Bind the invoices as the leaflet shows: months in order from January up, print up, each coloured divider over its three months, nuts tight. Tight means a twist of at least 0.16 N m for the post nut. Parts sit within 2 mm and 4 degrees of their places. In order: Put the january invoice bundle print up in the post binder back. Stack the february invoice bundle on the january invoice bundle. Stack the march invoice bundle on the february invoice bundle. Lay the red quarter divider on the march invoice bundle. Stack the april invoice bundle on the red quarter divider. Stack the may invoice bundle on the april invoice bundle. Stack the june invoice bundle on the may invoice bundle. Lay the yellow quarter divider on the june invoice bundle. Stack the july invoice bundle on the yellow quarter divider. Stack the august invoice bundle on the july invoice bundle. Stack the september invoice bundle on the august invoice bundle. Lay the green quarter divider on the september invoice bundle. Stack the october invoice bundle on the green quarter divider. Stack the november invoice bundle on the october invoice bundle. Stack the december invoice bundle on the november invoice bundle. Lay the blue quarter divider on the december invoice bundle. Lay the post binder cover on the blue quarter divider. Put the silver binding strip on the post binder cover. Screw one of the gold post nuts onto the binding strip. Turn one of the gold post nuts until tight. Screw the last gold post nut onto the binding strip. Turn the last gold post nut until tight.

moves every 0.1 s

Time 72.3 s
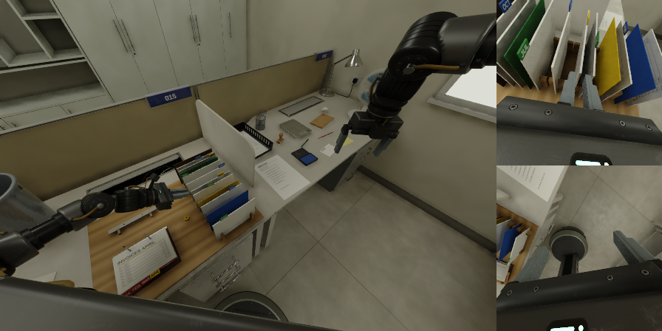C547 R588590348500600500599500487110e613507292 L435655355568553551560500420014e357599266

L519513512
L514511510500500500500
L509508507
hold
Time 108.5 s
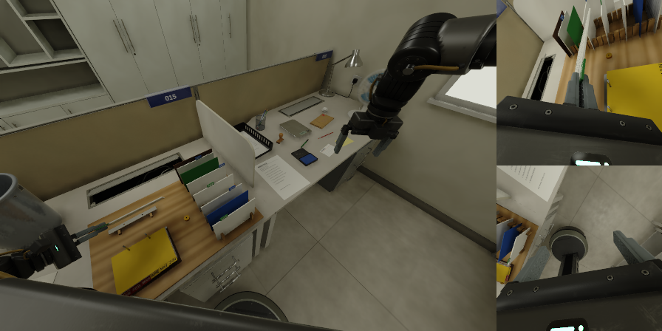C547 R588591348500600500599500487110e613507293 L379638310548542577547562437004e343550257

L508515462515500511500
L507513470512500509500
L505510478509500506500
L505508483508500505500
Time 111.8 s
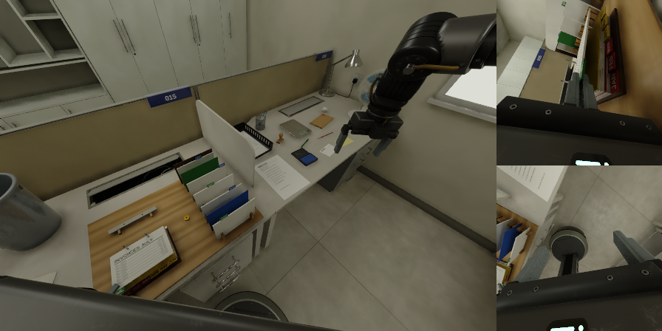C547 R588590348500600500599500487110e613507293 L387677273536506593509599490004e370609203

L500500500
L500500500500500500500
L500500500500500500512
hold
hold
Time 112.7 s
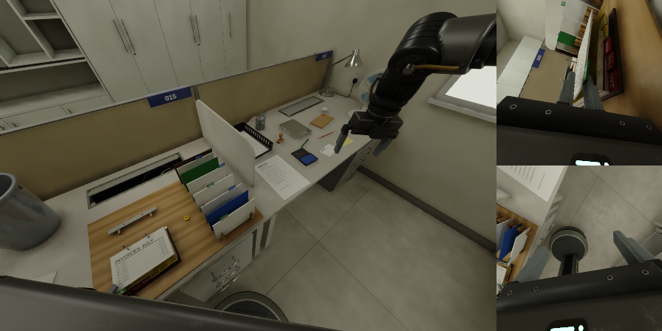C547 R588590348500600500599500487110e613507293 L387678271536507593508599490016e371609202

L492491477496500497500
L495483481493500494500
L502475491489500491500
L510471501486500489500e463450513
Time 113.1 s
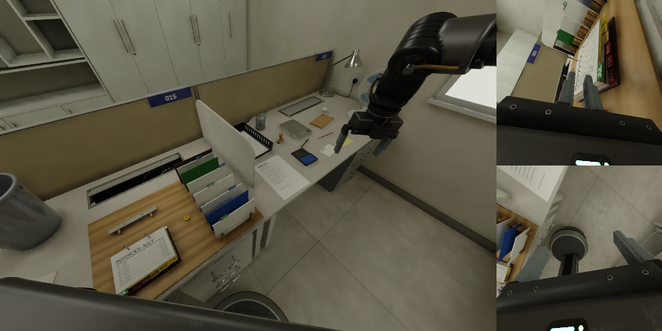C547 R588590348500600500599500487110e613507293 L385671264537514592516596479016e363597201

L519472509485500489500
L526473513485501489500e468461536
L532474517485501488500e471471550
L535477521485500488500e477479554
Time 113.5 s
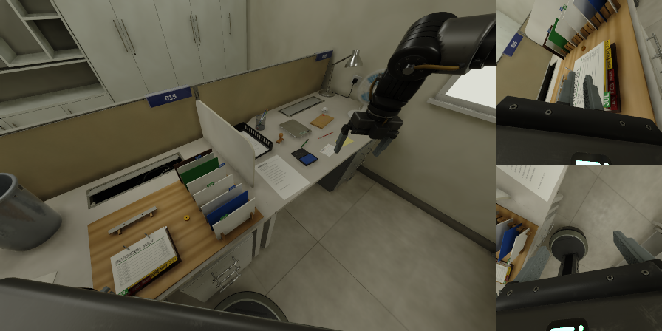C547 R588590348500600500599500487110e613507293 L395659269541528587532585458016e349580215

L539480525485500488500e483484553
L542482527485501488500e489489548
L543485529485501488500e494493538
L544488529485500488500e497497526
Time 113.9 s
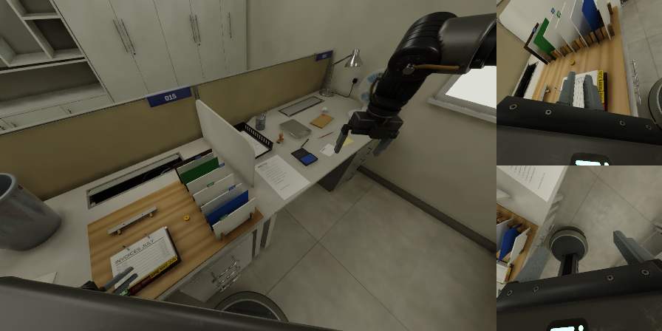C547 R588590348500600500599500487110e613507293 L413651281546540579545566440016e345575235

L546490529486501489500
L546491530486501489500
L546494531485501488500
L546497531485501488500
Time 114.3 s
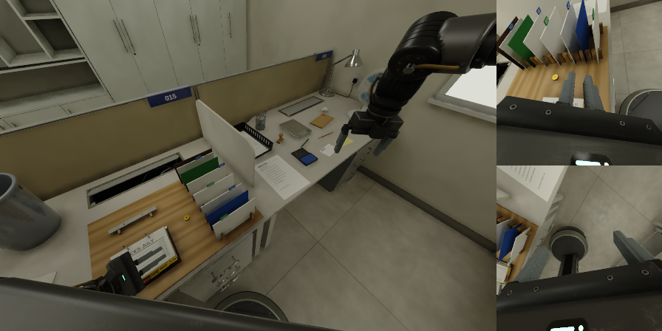C547 R588590348500600500599500487110e613507293 L433648293554548569554543428016e345579241

L546499532485500488500
L543502530485500488500
L540505528484500488500
L536508526485501489500
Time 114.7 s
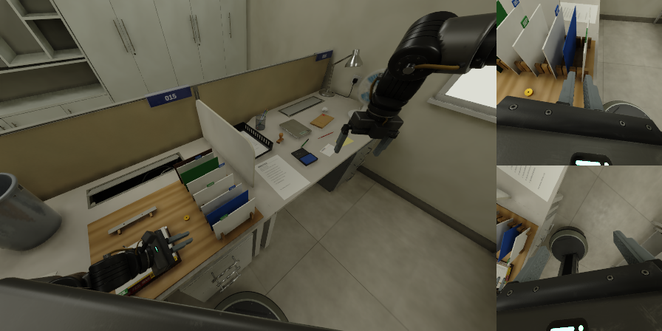C547 R588590348500600500599500487110e613507293 L452649305562552558560516421016e350592248

L533511525489501491500
L529515523493500494500
L526516520496500497500
L522515516
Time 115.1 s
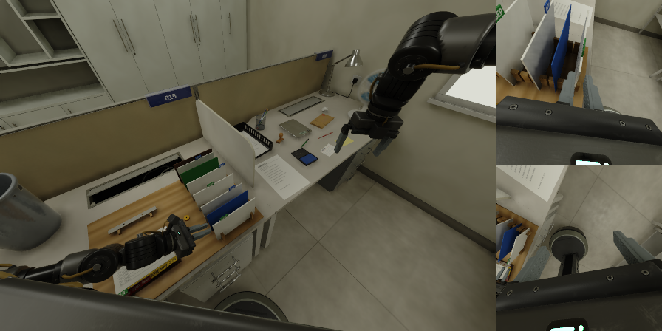C547 R588590348500600500599500487110e613507293 L464655315568553552560501420016e359605256

L517513513
L513510510
L507506506
hold
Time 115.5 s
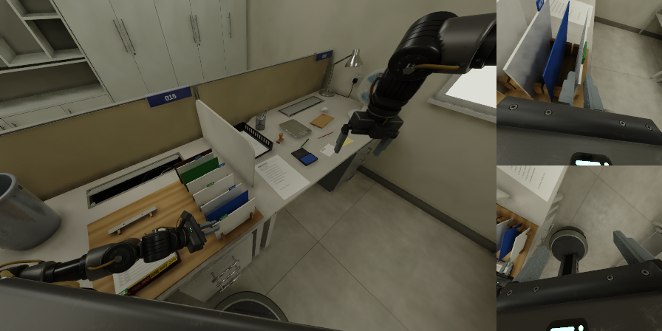C547 R588590348500600500599500487110e613507293 L470659319568553551560500420016e364612259

L500500500
hold
L500500500500500500484
hold
hold
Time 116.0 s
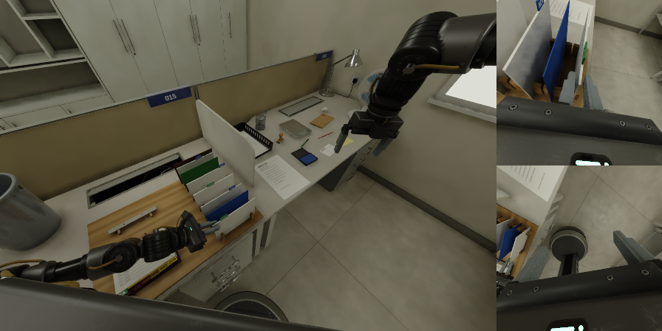C547 R588590348500600500599500487110e613507293 L470659319568553551560500420007e364612259

hold
hold
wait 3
L499498499
L493492495
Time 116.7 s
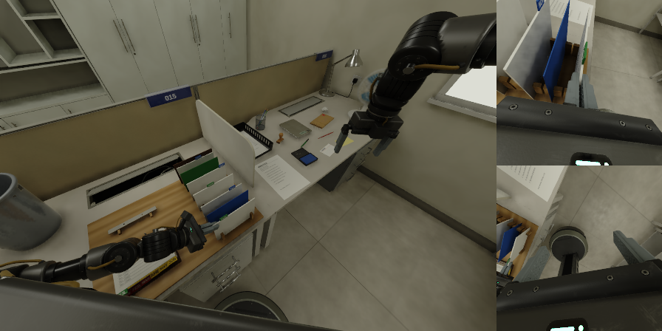C547 R588590348500600500599500487110e613507293 L470659319568553551560500420004e364612259

L486484490
L479477484
L474474479
L468475474
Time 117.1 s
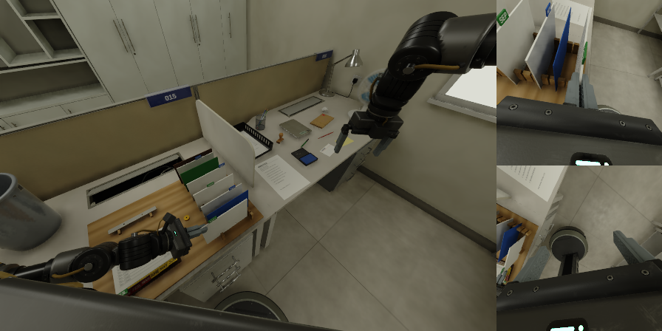C547 R588590348500600500599500487110e613507293 L460649311568553551560500420004e355600256

L463479471
L460487469
L459495469
L457500468
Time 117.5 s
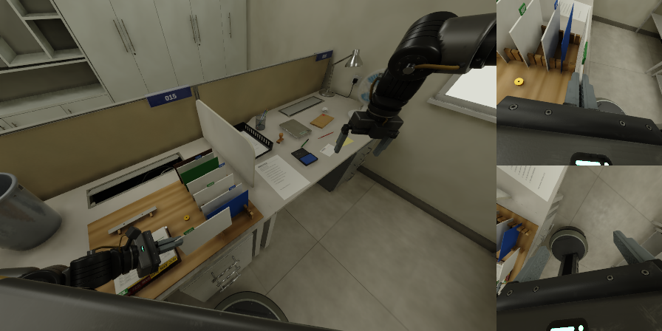C547 R588590348500600500599500487110e613507293 L442644298568553551560500420004e345575252

L457501468
L459501469501500501500
L463500473503500503500
L470496482508500506500
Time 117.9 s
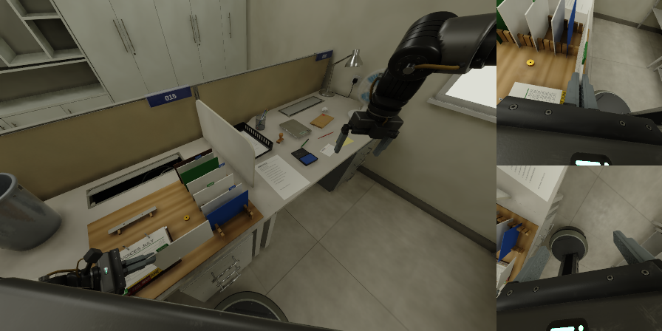C547 R588590348500600500599500487110e613507293 L425644286566553553560505420004e343557255

L478492490513500509500
L482488494515499511500
L482486495516499512500
L482486495516500511500
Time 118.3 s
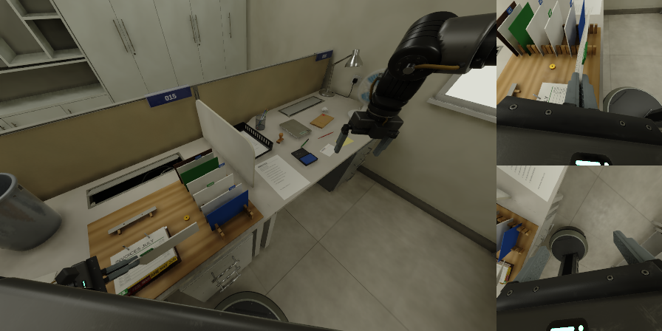C547 R588590348500600500599500487110e613507293 L417638283557551564557532424004e343555256

L483489495515500511500
L483495494515500511500
L483501494515500511500
L483508494516500511500
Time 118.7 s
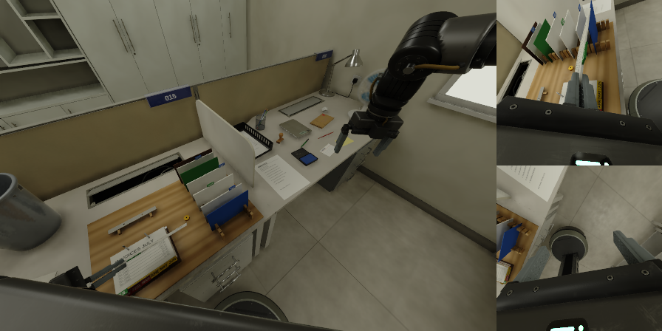C547 R588590348500600500599500487110e613507293 L410636281551545574550554433004e342558252

L483512494515500511500
L483514495515500511500
L482515495515500511500
L483516495515499511500
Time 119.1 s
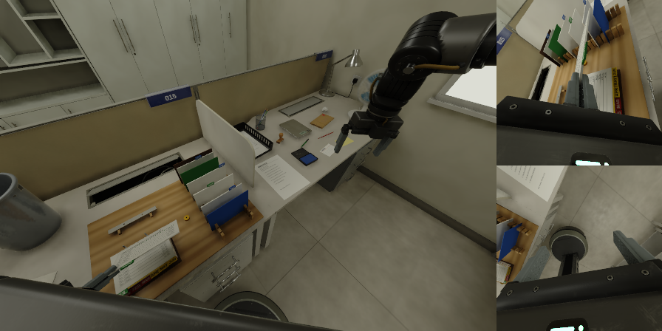C547 R588590348500600500599500487110e613507293 L402643279544533584537578450004e343569242

L484517494515499511500e507527471
L484519494515500511500e509526466
L482521493515500512500e511525464
L482522493515499512500e514527463
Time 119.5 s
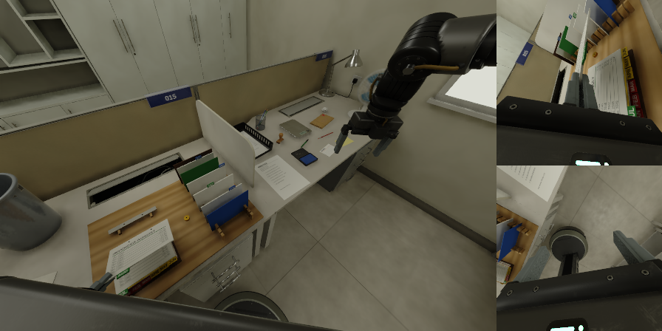C547 R588590348500600500599500487110e613507293 L394652276539520590523592469004e347580229

L483523494515499511500e519530460
L484523494515500511500e523531460
L485521494513500511500e525531463
L490517496508499507500e520522474
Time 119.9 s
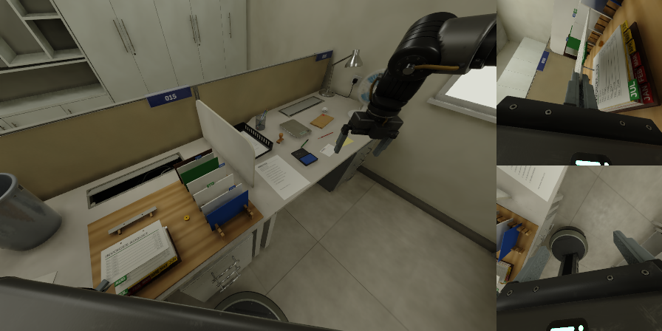C547 R588590348500600500599500487110e614507293 L388662273537507593508599489004e356593212

L496510498e511512487
L500504500e504504495
hold
hold
hold
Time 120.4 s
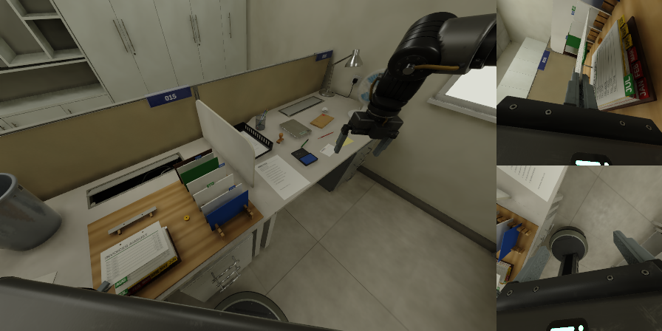C547 R588590348500600500599500487110e613507293 L387663273537507593507599490004e359596209

hold
hold
L501503500501500500500
L501507500502500499500
L501509500e511510490
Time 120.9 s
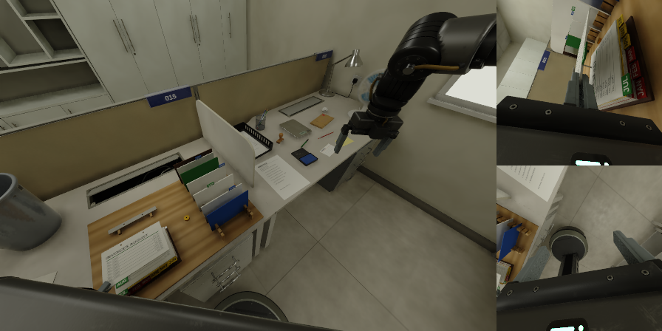C547 R588590348500600500599500487110e613507293 L387665273537506593507599491004e360598208

L501509500e509507491
L500509500e508506494
L500508500e507506495
L500505500e504503497
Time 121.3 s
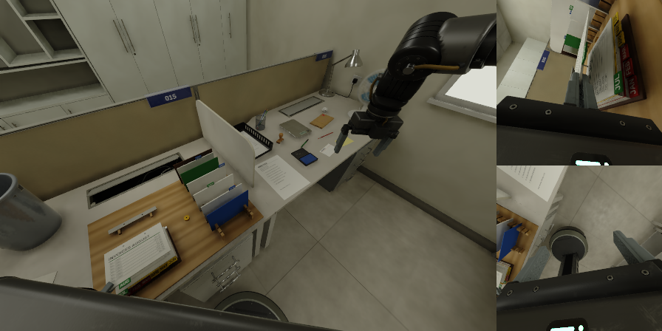C547 R588590348500600500599500487110e613507293 L387669273537505593508599491004e364601204

Le502501499
hold
hold
L500508500
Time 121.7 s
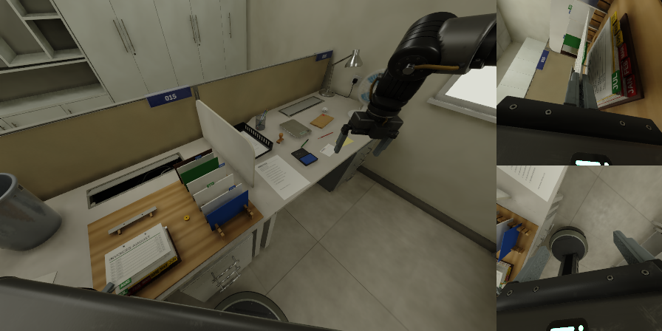C547 R588590348500600500599500487110e613507293 L387669273537506593508599491004e364602204

L500517500
L501517500500500500500
L501512500499500499500
L500506500499500499500
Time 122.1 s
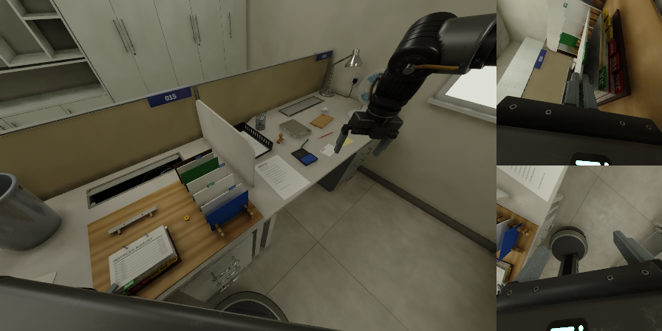C547 R588590348500600500599500487110e613507293 L387675273537506593508599491004e369608203

L500502500
hold
hold
L500500500500500500512
hold
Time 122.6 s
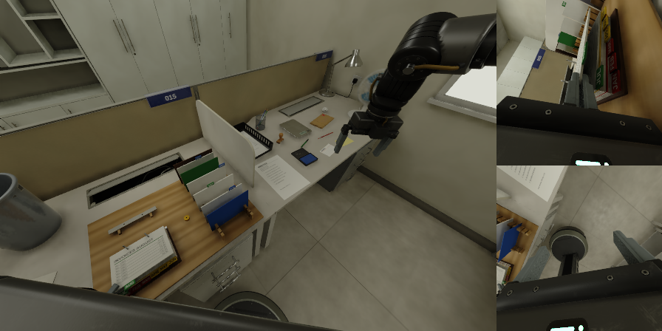C547 R588590348500600500599500487110e613507293 L387677273537507593508599490009e369608204

hold
hold
L498499494
L494499484
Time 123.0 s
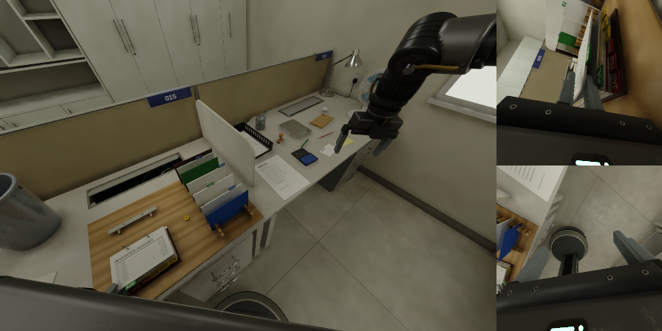C547 R588590348500600500599500487110e613507293 L387676272537506593508599490016e369608203

L492496478498500499500
L492490478495500496500
L495481487492500493500
L500475500488500491500
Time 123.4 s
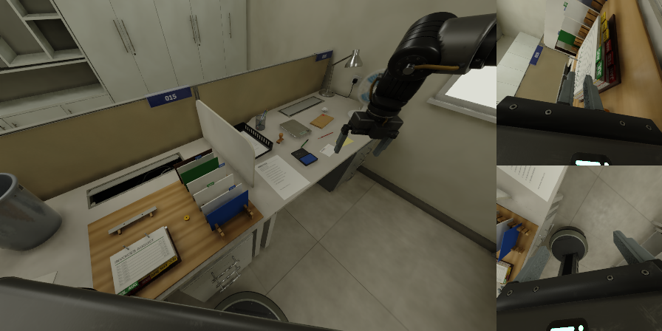C547 R588590348500600500599500487110e613507293 L384672265537511592514598483016e366601200

L506472512486500490500
L512474521485500489500
L515476528485500489500e468463546
L519477533485501488500e472469559
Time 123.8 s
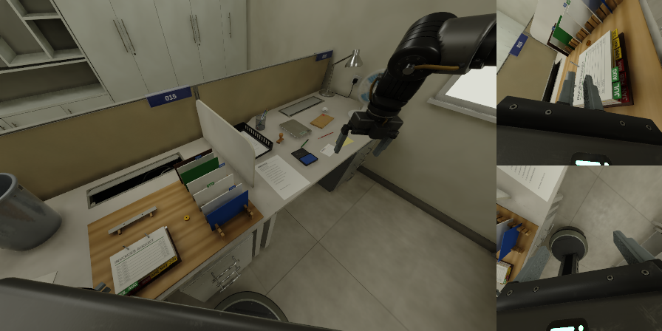C547 R588590348500600500599500487110e613507293 L388661273539525588529588462016e350582214

L521480538486501488500e479476564
L521482542486500489500e486478560
L521484544486500490500e491477551
L523486543487501490500
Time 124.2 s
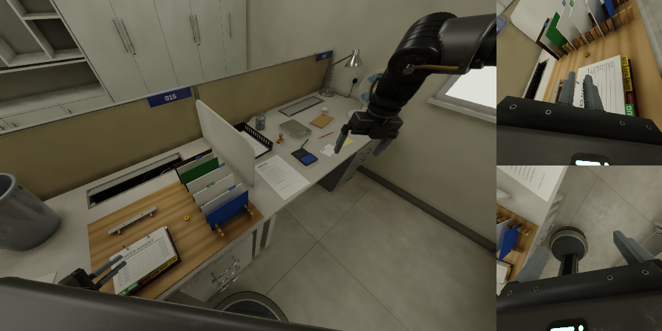C547 R588590348500600500599500487110e614507292 L398653290545536582542572445016e343571239

L525488544487501490500
L525490545487500491500
L525492545487500491500
L525494545487501490500
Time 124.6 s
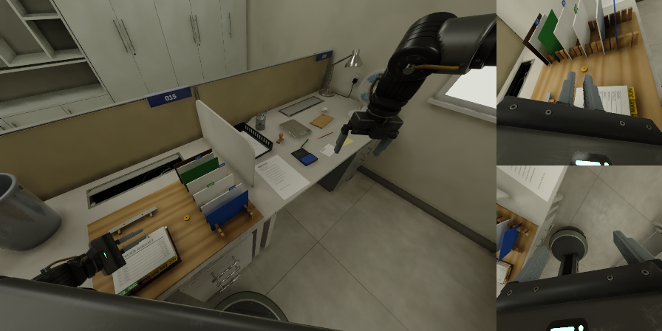C547 R588590348500600500599500487110e613507293 L409649310551545574551553433016e343564251

L526496544487501490500
L527498544486500490500
L527499544486500490500
L527502543485500489500
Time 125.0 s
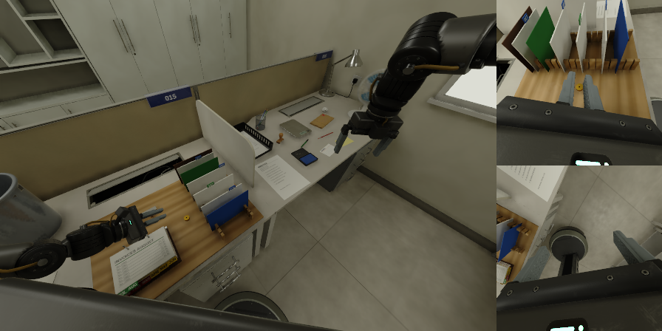C547 R588590348500600500599500487110e613507293 L420648329558550564558531424016e344572253

L527505539485500489500
L527507536485501489500
L526509530487501491500
L525513525492500494500
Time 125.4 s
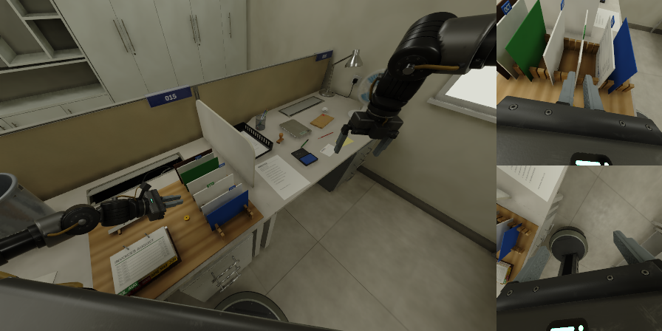C547 R588590348500600500599500487110e614507293 L432651345566553553560505420016e352591260

L524515520496500497500
L522515516
L518513513
L514511510
